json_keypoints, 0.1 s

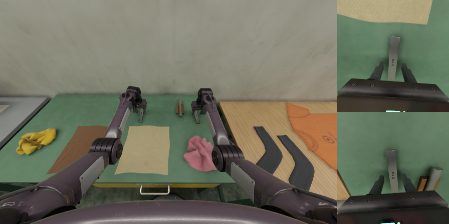R 672 -212 915, 14 1 -99, -6 100 0, 50. L 689 204 914, 14 0 -99, 0 100 0, 50. Base. Head 0 49. Camera 136 0 1544, 66 0 -75, 0 -100 0
{"right": {"points": [654.8, -212.5, 1034.1, 673.7, -246.8, 915.3, 669.5, -176.5, 915.2]}, "left": {"points": [671.9, 204.1, 1033.2, 688.5, 239.0, 914.4, 688.7, 169.3, 914.4]}, "base": [0.0, 0.0, 0.000], "head": [-0.002, 0.849]}

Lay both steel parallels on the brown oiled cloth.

{"right": {"points": [654.7, -212.5, 1033.8, 673.6, -246.8, 915.0, 669.4, -176.6, 914.9]}, "left": {"points": [671.9, 204.1, 1033.0, 688.5, 238.9, 914.2, 688.7, 169.2, 914.2]}, "base": [0.1, 0.0, 0.000], "head": [-0.004, 0.847]}
